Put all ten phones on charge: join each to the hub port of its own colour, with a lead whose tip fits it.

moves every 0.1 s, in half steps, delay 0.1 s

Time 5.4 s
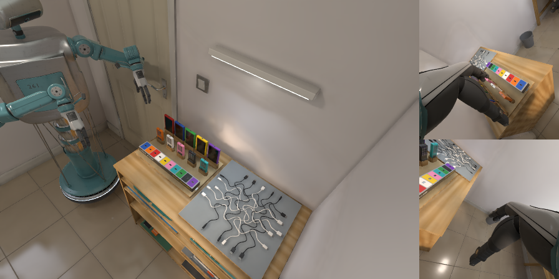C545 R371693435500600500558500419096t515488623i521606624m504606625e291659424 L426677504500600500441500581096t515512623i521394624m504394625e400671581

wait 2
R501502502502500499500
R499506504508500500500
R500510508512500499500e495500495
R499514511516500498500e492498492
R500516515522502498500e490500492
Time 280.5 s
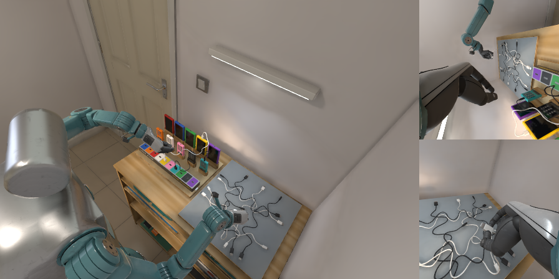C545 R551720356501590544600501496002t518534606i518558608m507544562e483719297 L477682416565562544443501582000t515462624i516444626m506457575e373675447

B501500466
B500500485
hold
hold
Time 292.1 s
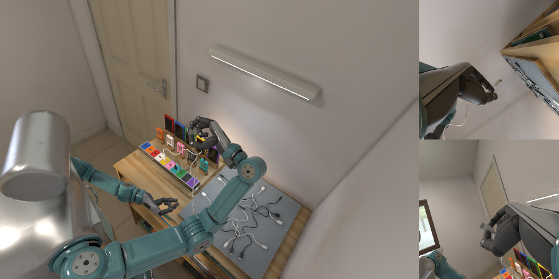C545 R497614373405526516502454589002t518534606i518558608m507544562e508672319 L485725374593504536464500593000t515462624i516444626m506457575e367723410

hold
hold
hold
hold
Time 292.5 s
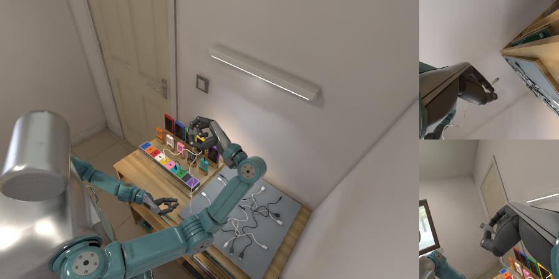C545 R497614373405526516502454589002t518534606i518558608m507544562e508672319 L485725374593504536464500593000t515462624i516444626m506457575e367723410

hold
hold
hold
hold
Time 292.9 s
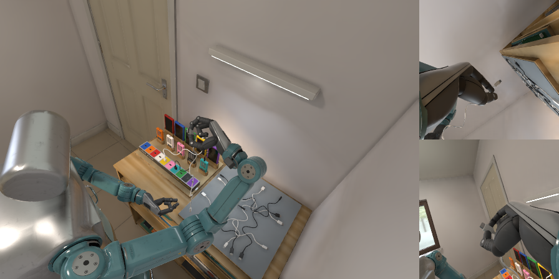C545 R497614373405526516502454589002t518534606i518558608m507544562e508672319 L485725374593504536464500593000t515462624i516444626m506457575e367723410

hold
hold
hold
hold
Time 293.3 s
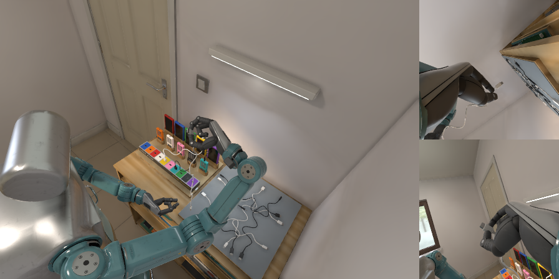C545 R497614373405526516502454589002t518534606i518558608m507544562e508672319 L485725374593504536464500593000t515462624i516444626m506457575e367723410

hold
hold
hold
hold
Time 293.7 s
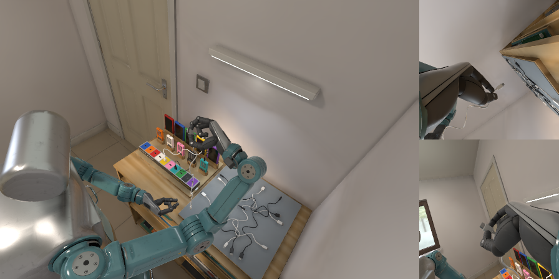C545 R497614373405526516502454589002t518534606i518558608m507544562e508672319 L485725374593504536464500593000t515462624i516444626m506457575e367723410

hold
hold
hold
hold
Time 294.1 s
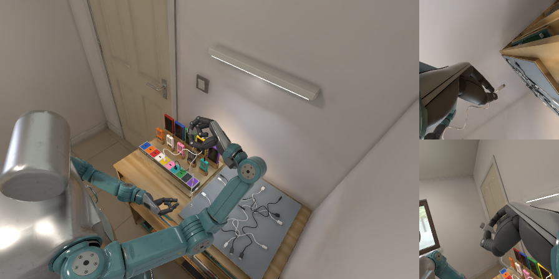C545 R497614373405526516502454589002t518534606i518558608m507544562e508672319 L485725374593504536464500593000t515462624i516444626m506457575e367723410

hold
hold
hold
hold
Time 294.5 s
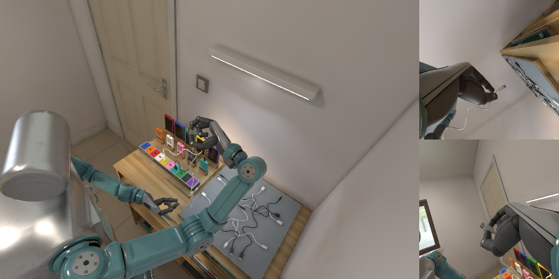C545 R497614373405526516502454589002t518534606i518558608m507544562e508672319 L485725374593504536464500593000t515462624i516444626m506457575e367723410

hold
hold
hold
hold
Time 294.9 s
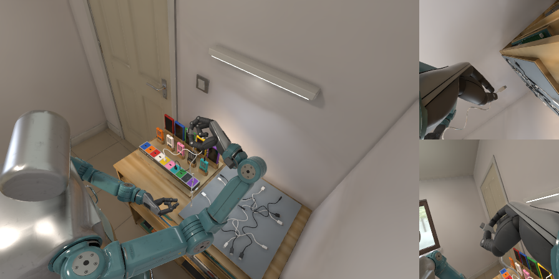C545 R497614373405526516502454589002t518534606i518558608m507544562e508672319 L485725374593504536464500593000t515462624i516444626m506457575e367723410

hold
hold
hold
hold
hold
